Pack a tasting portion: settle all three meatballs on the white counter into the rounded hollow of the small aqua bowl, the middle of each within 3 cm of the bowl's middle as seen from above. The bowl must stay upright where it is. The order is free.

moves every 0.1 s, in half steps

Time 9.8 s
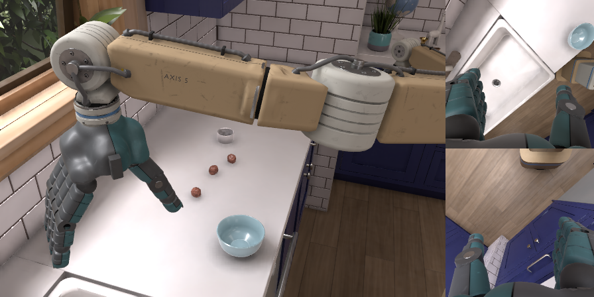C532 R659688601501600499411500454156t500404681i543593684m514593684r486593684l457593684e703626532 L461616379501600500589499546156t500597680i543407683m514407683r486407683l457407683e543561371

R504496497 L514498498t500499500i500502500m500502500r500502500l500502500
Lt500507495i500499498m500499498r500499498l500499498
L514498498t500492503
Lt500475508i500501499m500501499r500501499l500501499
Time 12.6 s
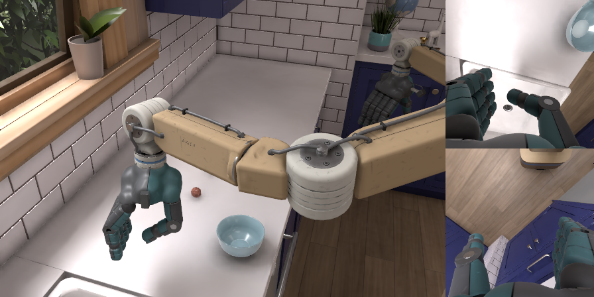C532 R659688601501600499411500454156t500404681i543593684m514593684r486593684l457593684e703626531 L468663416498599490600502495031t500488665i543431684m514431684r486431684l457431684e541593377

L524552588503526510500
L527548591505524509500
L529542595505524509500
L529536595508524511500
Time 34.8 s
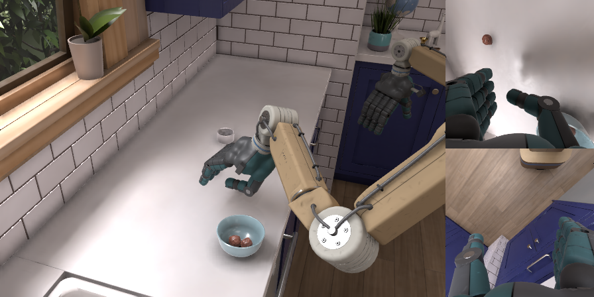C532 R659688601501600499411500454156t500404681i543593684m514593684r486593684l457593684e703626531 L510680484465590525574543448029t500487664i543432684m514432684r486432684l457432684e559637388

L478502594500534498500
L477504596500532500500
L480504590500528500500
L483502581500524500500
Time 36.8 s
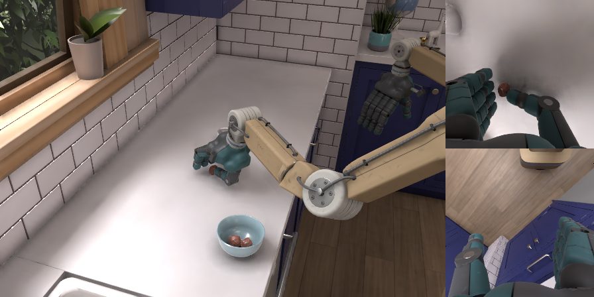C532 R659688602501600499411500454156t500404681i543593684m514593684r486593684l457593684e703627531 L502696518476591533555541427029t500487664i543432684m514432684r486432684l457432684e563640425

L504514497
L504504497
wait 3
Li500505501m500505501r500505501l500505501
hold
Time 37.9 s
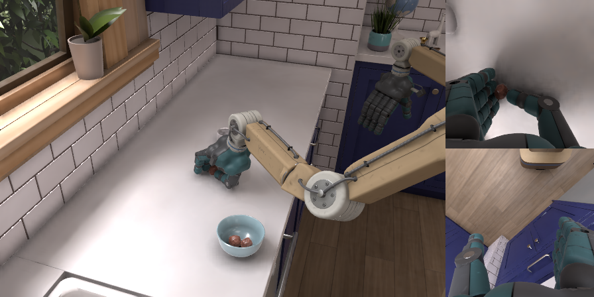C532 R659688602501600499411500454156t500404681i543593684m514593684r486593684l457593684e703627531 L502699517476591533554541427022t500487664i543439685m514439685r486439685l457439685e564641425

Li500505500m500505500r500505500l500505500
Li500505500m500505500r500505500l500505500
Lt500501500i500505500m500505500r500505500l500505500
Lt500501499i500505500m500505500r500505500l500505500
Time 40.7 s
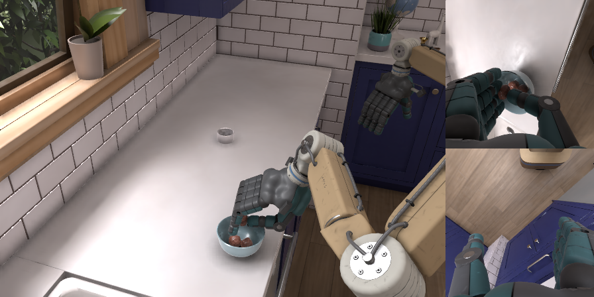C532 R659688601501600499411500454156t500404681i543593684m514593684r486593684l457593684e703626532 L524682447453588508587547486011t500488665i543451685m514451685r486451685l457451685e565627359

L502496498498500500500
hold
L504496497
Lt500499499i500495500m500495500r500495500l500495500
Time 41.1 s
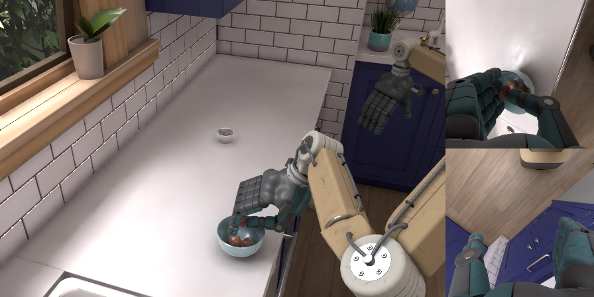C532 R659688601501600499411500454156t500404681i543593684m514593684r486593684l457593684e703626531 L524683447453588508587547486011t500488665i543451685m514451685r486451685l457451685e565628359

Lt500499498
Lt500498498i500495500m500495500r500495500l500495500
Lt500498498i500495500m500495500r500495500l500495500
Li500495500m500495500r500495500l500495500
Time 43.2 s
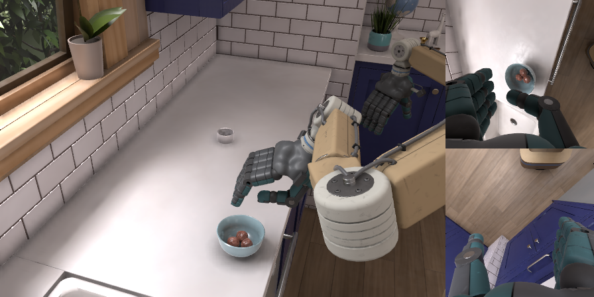C532 R659688601501600499411500454156t500404681i543593684m514593684r486593684l457593684e703626531 L530661446453588508587548486029t500487664i543432684m514432684r486432684l457432684e549594360

L513472494
L509482495
hold
hold
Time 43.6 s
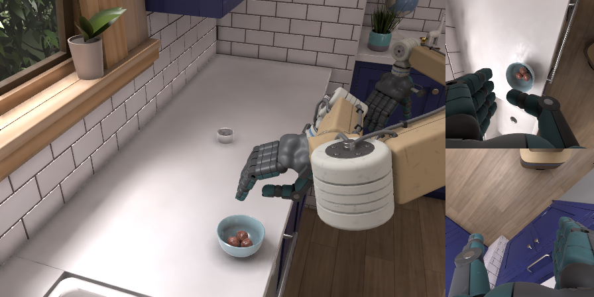C532 R659688601501600499411500454156t500404681i543593684m514593684r486593684l457593684e703626531 L532658446453588508587548486029t500487664i543432684m514432684r486432684l457432684e547585361

hold
hold
hold
L499494494
hold
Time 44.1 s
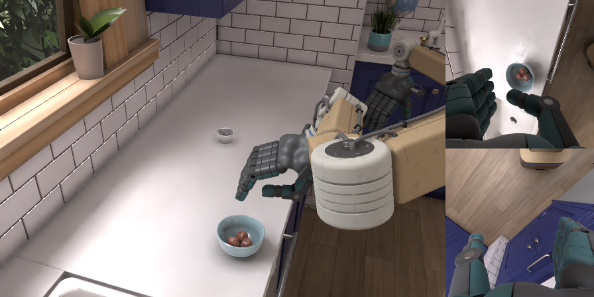C532 R659688601501600499411500454156t500404681i543593684m514593684r486593684l457593684e703626531 L532658446453588508587547486029t500487664i543432684m514432684r486432684l457432684e546584361

hold
hold
hold
hold
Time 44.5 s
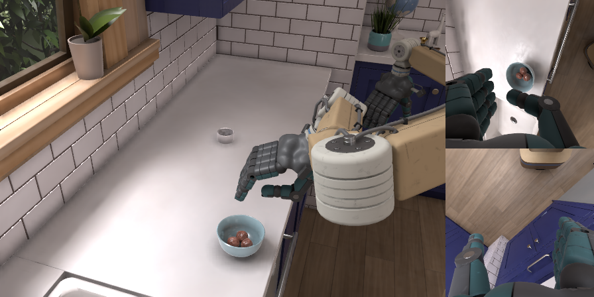C532 R659688601501600499411500454156t500404681i543593684m514593684r486593684l457593684e703626531 L531658446453588508587547486029t500487664i543432684m514432684r486432684l457432684e546583361

hold
hold
hold
hold
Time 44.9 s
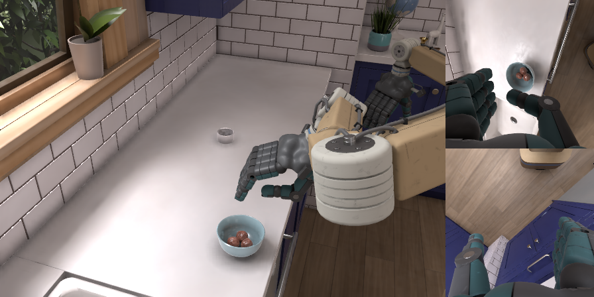C532 R659688601501600499411500454156t500404681i543593684m514593684r486593684l457593684e703626531 L531658446453588508587547486029t500487664i543432684m514432684r486432684l457432684e546583361

done
